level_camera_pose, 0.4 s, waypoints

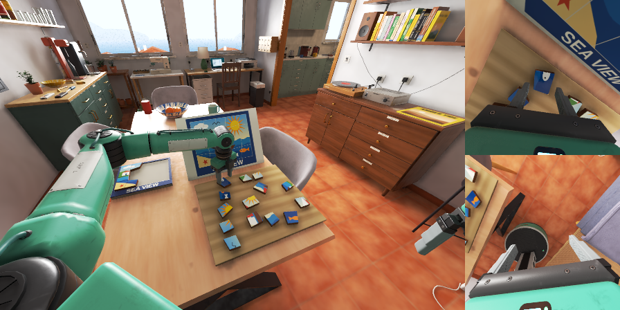R 414 323 130, 0 100 0, 91 0 -41, 110. L -37 521 556, 0 100 0, 69 0 72, 55. Base. Camera 576, 0 58 81, 100 0 0
R603581282500600500591500459110 L491630389500600500569500572055 B500500500

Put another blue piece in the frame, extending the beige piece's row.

R604581282 L491637389500600500568500573055
